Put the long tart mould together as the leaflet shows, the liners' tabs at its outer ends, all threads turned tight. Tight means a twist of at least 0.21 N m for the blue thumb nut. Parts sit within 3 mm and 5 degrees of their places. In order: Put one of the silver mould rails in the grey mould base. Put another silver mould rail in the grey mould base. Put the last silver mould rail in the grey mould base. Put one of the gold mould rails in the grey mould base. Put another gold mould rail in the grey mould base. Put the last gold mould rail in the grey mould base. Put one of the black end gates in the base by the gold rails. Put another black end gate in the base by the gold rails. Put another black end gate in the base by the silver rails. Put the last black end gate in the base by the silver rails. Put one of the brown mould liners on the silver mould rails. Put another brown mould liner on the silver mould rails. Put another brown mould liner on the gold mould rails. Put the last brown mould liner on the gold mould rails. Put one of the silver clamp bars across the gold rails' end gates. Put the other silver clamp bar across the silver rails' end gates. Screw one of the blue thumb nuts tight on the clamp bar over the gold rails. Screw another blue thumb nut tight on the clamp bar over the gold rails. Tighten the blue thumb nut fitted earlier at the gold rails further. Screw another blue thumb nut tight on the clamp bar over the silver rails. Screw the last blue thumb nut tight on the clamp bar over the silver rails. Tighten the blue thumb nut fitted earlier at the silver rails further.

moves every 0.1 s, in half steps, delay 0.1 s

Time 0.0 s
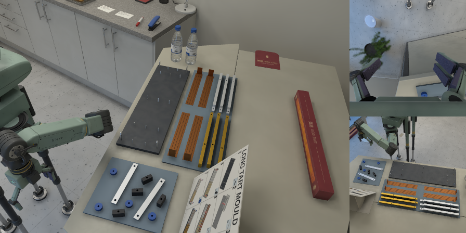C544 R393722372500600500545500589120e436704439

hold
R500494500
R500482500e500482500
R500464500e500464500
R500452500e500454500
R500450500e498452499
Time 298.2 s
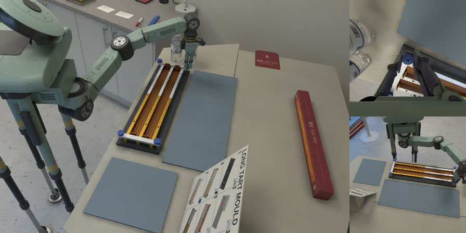C544 R529720572500600500506500400026e447684546

R504500498498612499500
R504500498498614499500
R502500497500616500500
R502500497500616500500
R502500497498612499500
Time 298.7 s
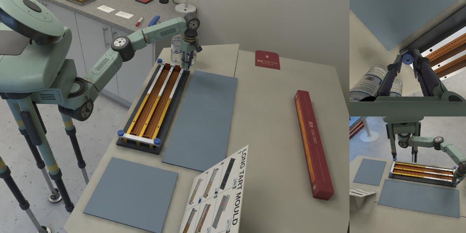C544 R529720573499600500417500445026e447686547

R501500498498612499500
R501500498500612500500
R501498498500612500500
R501498498500614500500
R501498498500602500510
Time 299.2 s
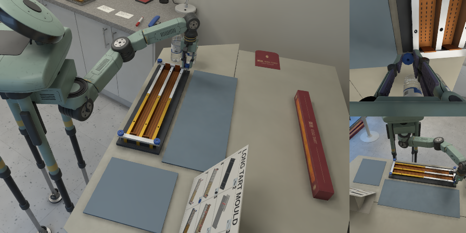C544 R529720572500600500410500544026e447687547

R499498497500550500507
R498498499500492500500
R499498502500436500500
R499502502500404500500
R500502500500390500500
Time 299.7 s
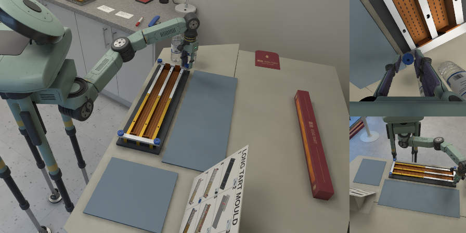C544 R529720572500600500423500564033e447687547

R500500500500388500500
R500498500500386500500
R500500500500388500500
R500500500500388500500
R500500500498388499500
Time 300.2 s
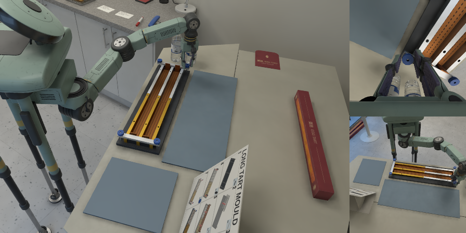C544 R529720572500600500406500466033e447686547

R500500500498386499500
R500500500500384500500
R500500500502388501500
R500500500500386500500
R500500500500390500500
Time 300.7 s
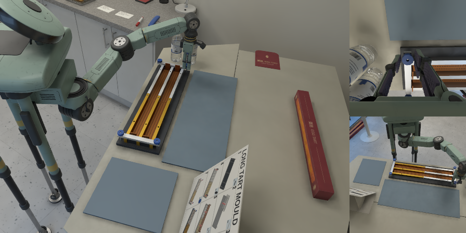C544 R529720572500600500483500401033e447684546

R500500500500386500500
R501500498500388500500
R500500500500386500500
R499500502500388500500
R500500500500388500500
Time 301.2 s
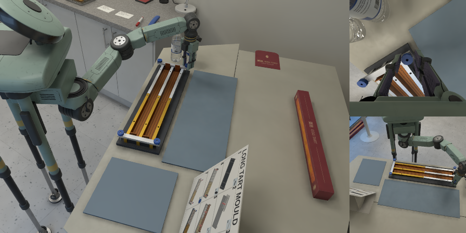C544 R529720572500600500576500435033e446683546

R500500500500388500500
R500500500500386500500
R500500500500388500500
R500500500500388500500
R500500500500388500500
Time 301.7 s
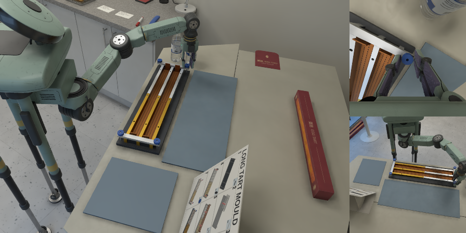C544 R529720572500600500594500534033e446681545

R500500500500388500500e498498499
R500500500500388500500
R500500500500394500500
R500498500500432500500
hold
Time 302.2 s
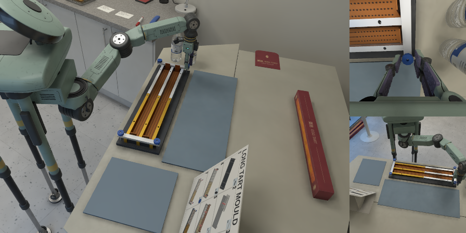C544 R529720572500600500521500598033e446679545

R500500500500496500500
hold
hold
R500500500500516500489
R500502500500536500500
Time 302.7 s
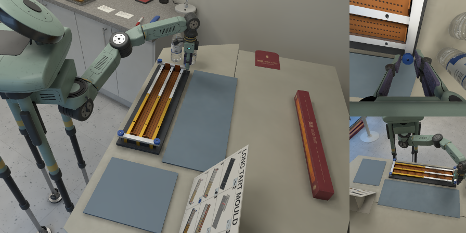C544 R529720572500600500511500599033e446679545

R500502500500568500500
R500500500500598500500
R500500500500612500500
R500500500500612500495
R500500500500614500500
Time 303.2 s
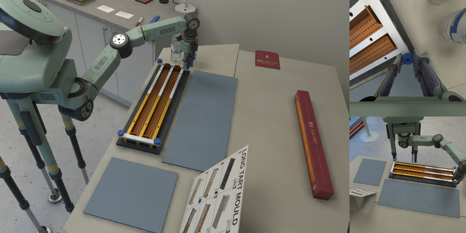C544 R529720572500600500577500564026e446680545

R502500501500614500500
R502500501500614500500
R502500501500612500500
R502500501500614500500
R502500501500616500500
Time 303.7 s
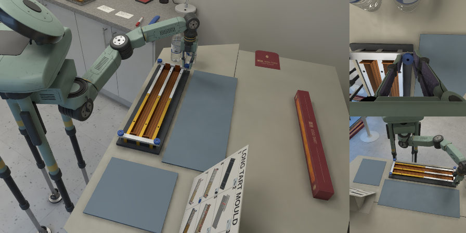C544 R529720572500600500594500465026e446682546

R503500499500612500500
R503500499500612500500
R503500499500612500500
R503500499500614500500
R503500499500614500500
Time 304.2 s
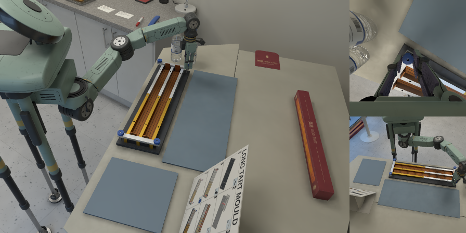C544 R529720572500600500518500402026e447684546

R503500499500614500500
R503500499498612499500
R501500498498614499500
R501500498500612500500
R501500498500612500500
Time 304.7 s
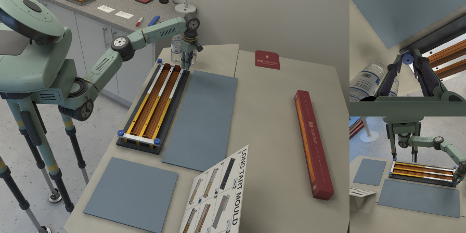C544 R529720573500600500423500436026e447685547

R501500498500612500500
R501500498500612500500
R501500498500614500500
R501500498500612500500
R501500498500612500500
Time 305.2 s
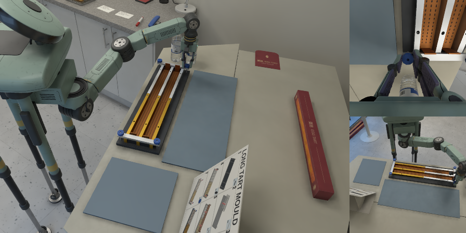C544 R529720572500600500406500534026e447686547

R499500497500604500510
R498500499500552500507
R500500500500490500500
R499500502500436500500
R500500500500404500500
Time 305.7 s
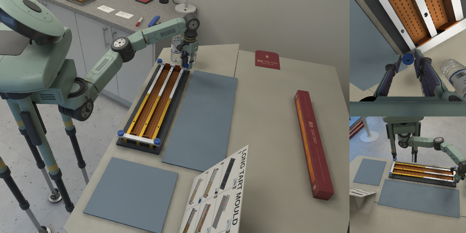C544 R529720572500600500429500570033e447687547

R500500500500388500500
R500500500500386500500
R500500500500388500500
R500500500500388500500
R500500500500386500500
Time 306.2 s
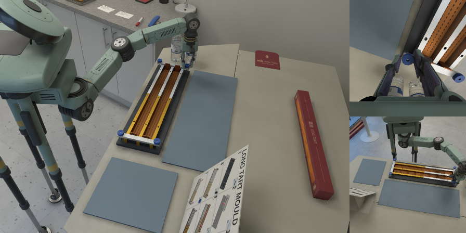C544 R529720572500600500403500476033e447686547

R500500500498388499500
R500500500498386499500
R499500502500386500500
R500500500500386500500
R500500500500388500500
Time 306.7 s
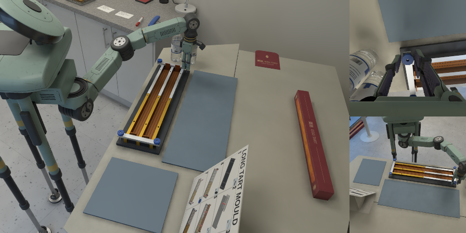C544 R529720572500600500473500404033e447685547

R500500500500390500500
R500500500500388500500
R500500500500386500500
R500500500500388500500
R500500500500386500500e500500500
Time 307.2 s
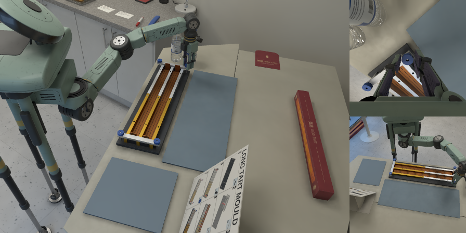C544 R529720572500600500568500427033e446683546

R500500500500386500500
R500500500500386500500
R500500500500386500500
R500498500500388500500
R500500500500388500500
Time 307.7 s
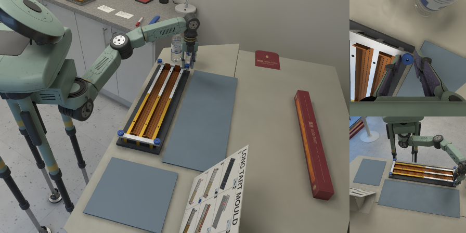C544 R529720572500600500597500524033e446682546

R500500500500388500500
R500500500500388500500
R500500500500386500500
R500500500498394499500
R500500500498436499500
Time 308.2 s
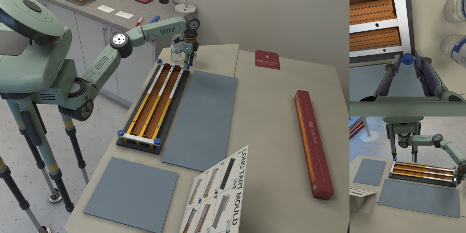C544 R529720572500600500528500596033e446680545

R500500500500476500500
R500500500
hold
R500500500500504500489
R500500500500516500500
